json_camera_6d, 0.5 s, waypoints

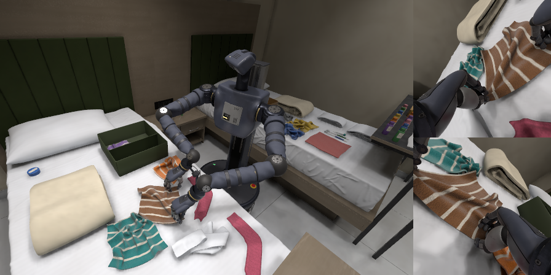R -178 281 1068, -8 83 56, -94 13 -33, 26, tips 15 27 125, 21 68 126, 4 68 125, -13 67 122, -28 70 110. L -120 359 885, -4 88 47, 98 -5 19, 0, tips 17 -39 125, 22 -53 126, 5 -49 126, -13 -47 122, -28 -49 110. Base. Camera 1437, 7 -83 -56
{"right": {"position": [-0.178, 0.281, 1.068], "rotation": [0.344, 0.547, -0.763, -0.936, 0.135, -0.326], "gripper": 0.026, "thumb": [0.015, 0.027, 0.125], "index": [0.021, 0.068, 0.126], "middle": [0.004, 0.068, 0.125], "ring": [-0.013, 0.067, 0.122], "little": [-0.028, 0.070, 0.110]}, "left": {"position": [-0.120, 0.359, 0.885], "rotation": [-0.187, -0.472, 0.861, 0.981, -0.050, 0.186], "gripper": 0.000, "thumb": [0.017, -0.039, 0.125], "index": [0.022, -0.053, 0.126], "middle": [0.005, -0.049, 0.126], "ring": [-0.013, -0.047, 0.122], "little": [-0.028, -0.049, 0.110]}, "base": [0.000, 0.000, 0.000]}

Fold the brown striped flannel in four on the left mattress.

{"right": {"position": [-0.177, 0.283, 1.071], "rotation": [0.345, 0.547, -0.763, -0.936, 0.140, -0.322], "gripper": 0.007, "thumb": [0.015, 0.036, 0.125], "index": [0.021, 0.055, 0.125], "middle": [0.004, 0.060, 0.125], "ring": [-0.013, 0.058, 0.122], "little": [-0.028, 0.059, 0.109]}, "left": {"position": [-0.120, 0.359, 0.885], "rotation": [-0.187, -0.472, 0.861, 0.981, -0.051, 0.185], "gripper": 0.000, "thumb": [0.021, -0.082, 0.100], "index": [0.018, -0.025, 0.112], "middle": [0.005, -0.037, 0.119], "ring": [-0.013, -0.047, 0.122], "little": [-0.028, -0.049, 0.110]}, "base": [0.000, 0.000, 0.000]}
